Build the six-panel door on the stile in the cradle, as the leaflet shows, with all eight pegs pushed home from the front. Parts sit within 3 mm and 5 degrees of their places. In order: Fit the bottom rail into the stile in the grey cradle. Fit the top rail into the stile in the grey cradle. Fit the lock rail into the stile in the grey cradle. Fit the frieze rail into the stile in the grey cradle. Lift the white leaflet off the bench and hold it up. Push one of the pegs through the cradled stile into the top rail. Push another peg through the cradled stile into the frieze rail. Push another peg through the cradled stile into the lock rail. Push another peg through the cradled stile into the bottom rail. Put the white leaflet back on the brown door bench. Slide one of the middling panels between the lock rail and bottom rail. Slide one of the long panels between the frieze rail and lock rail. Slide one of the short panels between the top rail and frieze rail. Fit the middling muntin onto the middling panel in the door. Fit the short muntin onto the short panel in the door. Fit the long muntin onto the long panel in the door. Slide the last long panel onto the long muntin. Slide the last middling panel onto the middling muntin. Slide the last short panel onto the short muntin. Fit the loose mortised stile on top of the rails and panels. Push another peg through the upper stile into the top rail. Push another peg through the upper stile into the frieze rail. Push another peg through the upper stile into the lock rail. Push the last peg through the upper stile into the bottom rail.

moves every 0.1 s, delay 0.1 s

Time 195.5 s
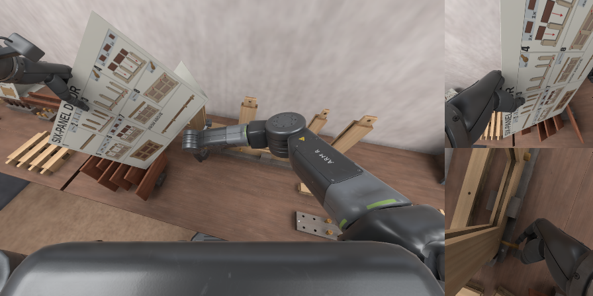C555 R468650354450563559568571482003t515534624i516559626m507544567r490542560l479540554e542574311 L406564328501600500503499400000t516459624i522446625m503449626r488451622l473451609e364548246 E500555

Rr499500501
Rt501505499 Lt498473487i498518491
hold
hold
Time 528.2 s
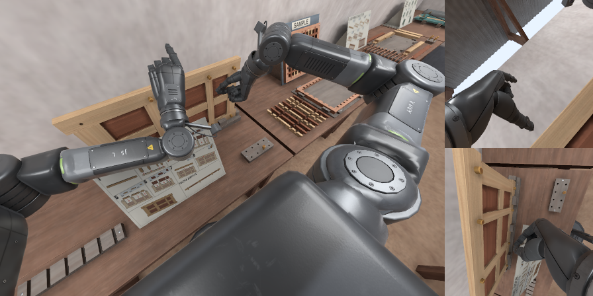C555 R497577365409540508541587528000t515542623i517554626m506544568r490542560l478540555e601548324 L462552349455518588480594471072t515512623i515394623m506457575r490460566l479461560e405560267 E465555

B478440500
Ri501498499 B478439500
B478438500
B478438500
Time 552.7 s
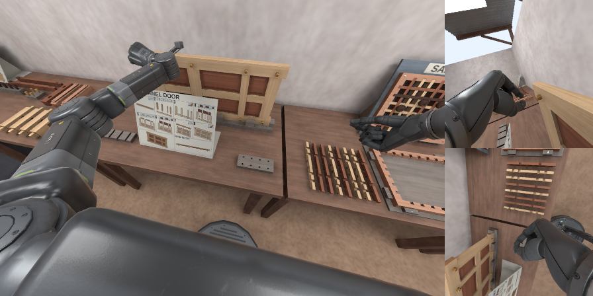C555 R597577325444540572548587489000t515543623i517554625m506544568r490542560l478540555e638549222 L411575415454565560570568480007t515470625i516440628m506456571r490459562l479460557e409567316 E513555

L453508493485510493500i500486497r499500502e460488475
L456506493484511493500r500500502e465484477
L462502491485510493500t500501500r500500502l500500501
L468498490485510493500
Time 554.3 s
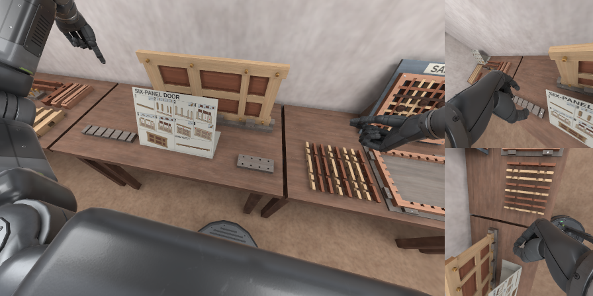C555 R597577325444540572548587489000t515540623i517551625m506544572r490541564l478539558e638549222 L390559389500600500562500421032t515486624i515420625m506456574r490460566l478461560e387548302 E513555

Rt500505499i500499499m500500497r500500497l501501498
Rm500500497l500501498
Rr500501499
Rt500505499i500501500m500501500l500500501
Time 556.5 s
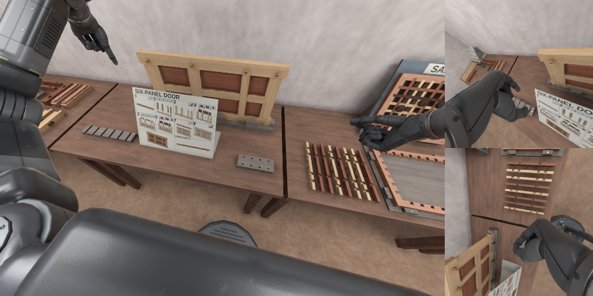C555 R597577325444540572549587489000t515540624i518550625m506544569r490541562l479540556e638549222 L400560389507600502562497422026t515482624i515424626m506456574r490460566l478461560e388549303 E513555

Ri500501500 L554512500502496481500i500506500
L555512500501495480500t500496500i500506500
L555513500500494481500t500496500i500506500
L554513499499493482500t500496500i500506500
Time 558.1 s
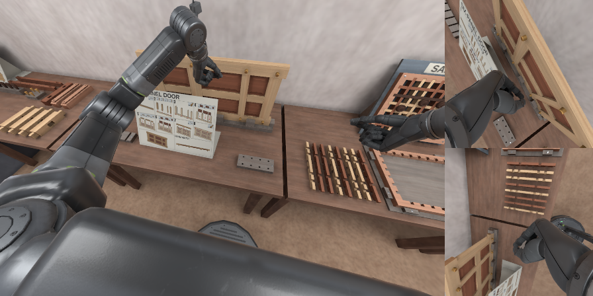C555 R597577325444540572548587489000t514539623i518550625m506544568r490541561l479540555e638549222 L494577388571564531571439464000t515462625i517449625m506456574r490460566l478461560e423567322 E513555

L557509501498483492500t500496498i500503499m500500499e552503507
L553508507499485493500t500495498i500505499m500500497r500500498l501499498e552499505
L537505522499491496500r500500497l501500497e542491503
L519502530m500500497r500500497l501500497
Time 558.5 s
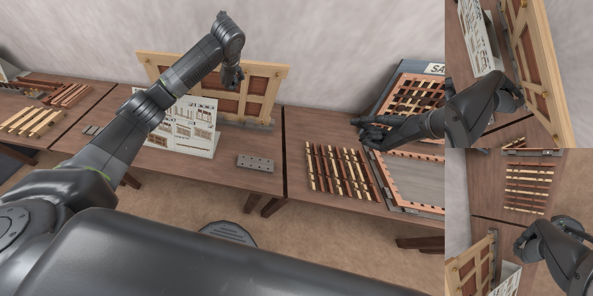C555 R597577325444540572548587489000t514539623i518550625m506544568r490541561l479540555e637549222 L519580391568557546569430484000t515460624i517448626m506456572r490460565l479461559e443569325 E513555

L506501522m500500497r500500497l500500498
Li501505499m500500497r500499498
L497499500501500500500l500499499
L497499499r500499499l500499499
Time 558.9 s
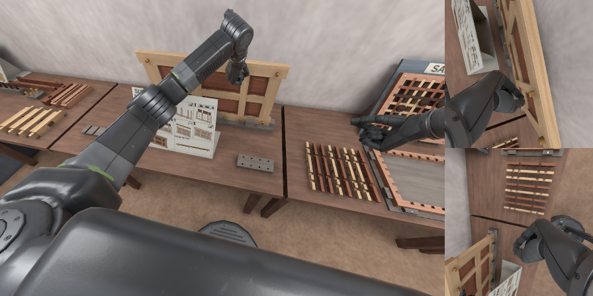C555 R597577325444540572548587489000t514539623i518550625m506544568r490541561l479540555e638549222 L522581399568557546569430485000t515461624i517450625m506456569r490459561l479461556e452565326 E513555

Li500503499
L499501500i500501500m500500501r500500501l500500501
Lt500495499m500500502
Lt501494498i501503499
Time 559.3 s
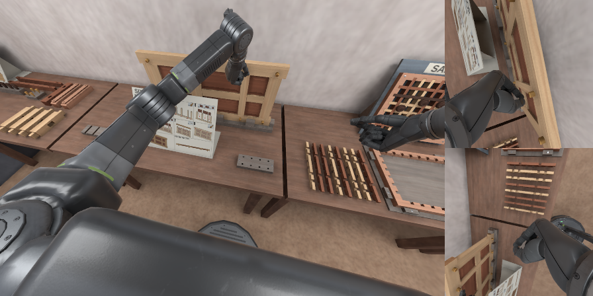C555 R597577325444540572548587489000t514539623i518550625m506544568r490541561l479540555e638549222 L522581399568557547569430484000t515461624i517449626m506456569r490459561l478460556e452565326 E513555

Lm501500500l501500500
Lm500500499r500500499l501500499
Lm500500498
Ri500502500 L499500503l500500499
L499500508
L500500511
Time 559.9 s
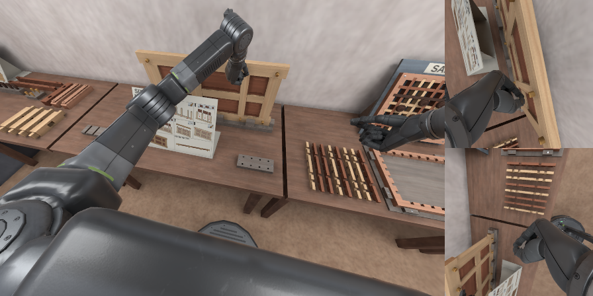C555 R597577325444540572548587489000t514539623i518550625m506544568r490541561l479540555e638549222 L522581399568557547569430484000t515460624i517449626m506456569r490459561l479460555e452565326 E513555

L501500510
L501500506t500496499
hold
hold
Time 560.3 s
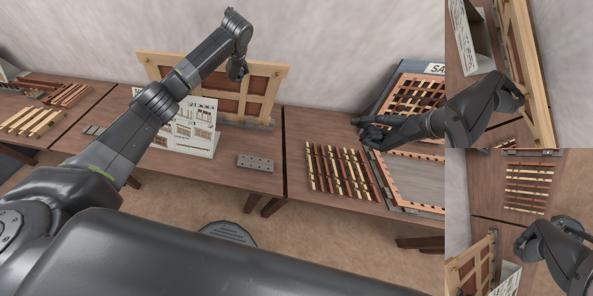C555 R597577325444540572548587489000t514539623i519550625m506544568r490541561l479540555e637549222 L523580403568557547569430484000t515460624i517449626m506456568r490459561l479460555e455562326 E513555

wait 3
Li501503499
Ri500502500
Ri500502500 Lt500496498
Ri500502500
Ri500502500
Ri500502500
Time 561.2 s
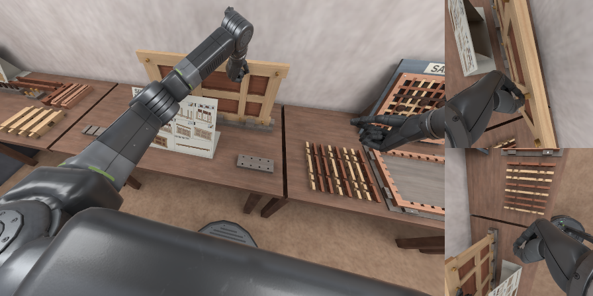C555 R597577325444540572548587489000t514539623i519550625m506544568r490541561l479540555e638549222 L523580403568557547569430484000t515460624i518448626m506456568r490459561l479460555e455562326 E513555

Ri500502500
Ri500502500 L498501500
Ri500502500
Ri500502500
Ri500502500
Ri500502500
Ri500502500
Rt500502499i500503500
Rt500492500i499512502m500500502r500499501l500500501 L499500498
Rt500478501i499527503m500500504r500498503l501499503 L499500497
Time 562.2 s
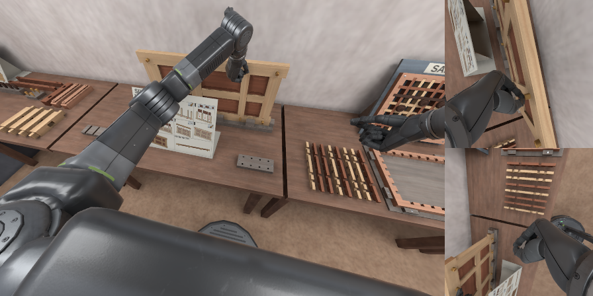C555 R597577325444540572548587489000t514539623i519550625m506544568r490541561l479540555e638549222 L522581403568557547569430484000t515460624i518449626m506456568r490459561l479460555e455563326 E513555

Rt500473501i497532502m500500505r500498504l500499504 L498500497
Ri497527499m500500504 L495499495
Rt500491500i498515498r500500502 L489493489
Ri499504497 L482488483t500498499i500502499
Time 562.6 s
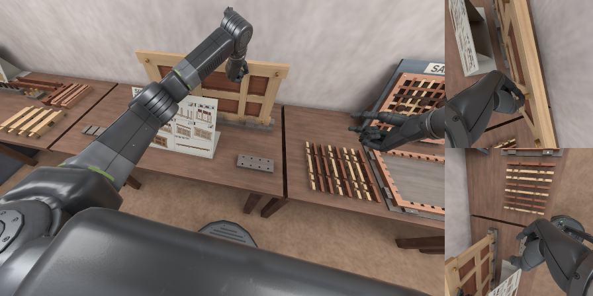C555 R597577325444540572548587489033t514514624i516579629m506544573r490539565l478539559e637549222 L522580402568557547569430484000t515460624i518449626m506456568r490459561l479460555e453563326 E513555

Rt501500500i500498498r500501501 L477486477t500507500i499492501m500500502r500500501l500500501
Rt501501500i500497499 L476488472t500521501i498478502m500500505r500500502l501501503e470505499
L477493466t500526500i498472500m500500506r500499503
Rt500501500i500499500 L477496461t500520500r500500502l500501503
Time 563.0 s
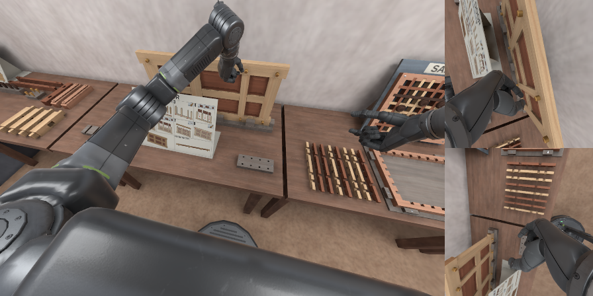C555 R597577325444540572548587489036t515512624i515581626m506544574r490540566l478539559e638549222 L514575393568556547569430484005t515468624i517440627m506456571r490459562l479460556e443566326 E513555

Rt500501500 L477498457r500500502l500500502
Rt500501500 L477498457t500503500
Rt500502500i500499499 L477499457i499500500r500501502e472510492
L479499463t500499500
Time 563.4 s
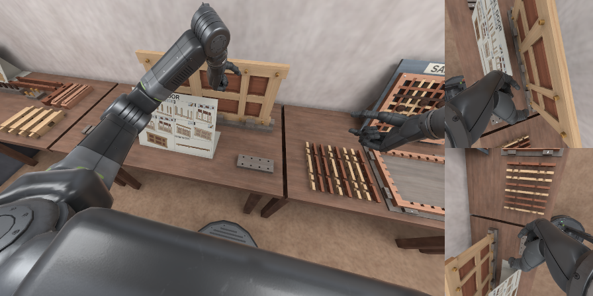C555 R597577325444540572548587489035t515513624i515581626m506544574r490540566l478539559e638549222 L505574377568556547569430484034t515487624i516419626m506456575r490459565l479461559e432571323 E513555

Ri500499500 L487499477
Li500501500
hold
hold
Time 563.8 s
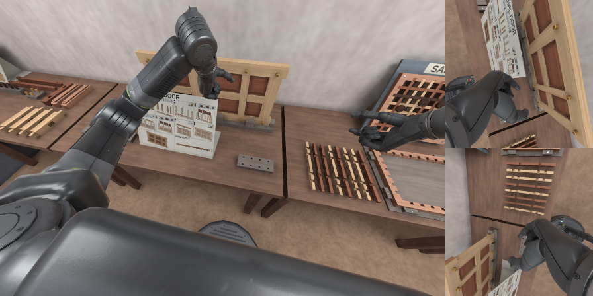C555 R597577325444540572548587489032t515514624i515579625m506544574r490540566l478539559e638549222 L500573367568556547569430484033t515486624i515420626m506456575r490460566l479461560e426573322 E513555

hold
hold
hold
hold
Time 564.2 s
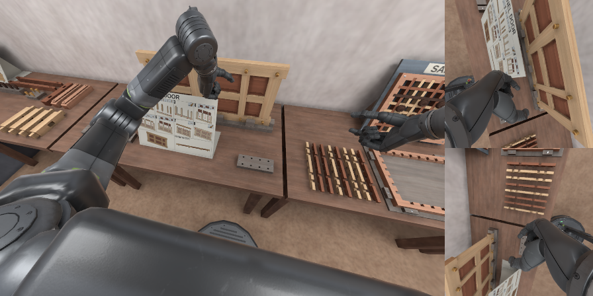C555 R597577325444540572548587489032t515514624i515579626m506544574r490540566l478539559e638549222 L500573367568557547569430484033t515486624i515421626m506456575r490460566l479461560e426573322 E513555

hold
hold
hold
hold
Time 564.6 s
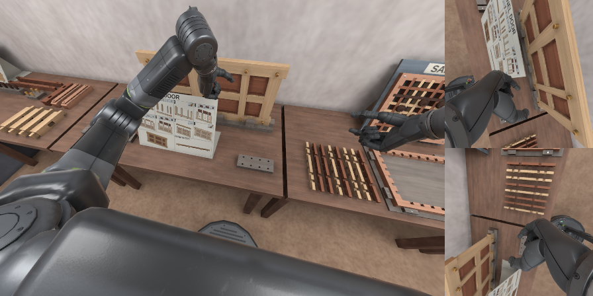C555 R597577325444540572548587489032t515514624i515579626m506544574r490540566l478539559e638549222 L500573367568557547569430484033t515486624i515421626m506456575r490460566l479461560e426573322 E513555

done
